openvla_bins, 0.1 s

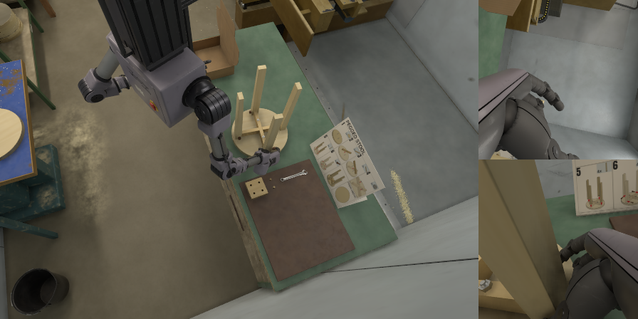R 179 -53 1671, -19 -36 91, 98 -9 17, 50, tips 15 2 124, 25 92 125, 5 44 74, -11 40 66, -27 38 59. L -163 -444 1328, 79 -4 -61, -52 48 -71, 40, tips 15 -9 125, 24 -84 126, 5 -43 74, -11 -40 66, -27 -37 59. Base. Camera 2409, 5 -40 -92

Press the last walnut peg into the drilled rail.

127 128 128 128 128 128 92 129 124 129 128 122 129 128 128 128 128 128 128 128 128 128 128 128 128 128 128 128 107 128 128 128 128 128 128 128 128 128 128 128 128 128 128 128 128 128 128
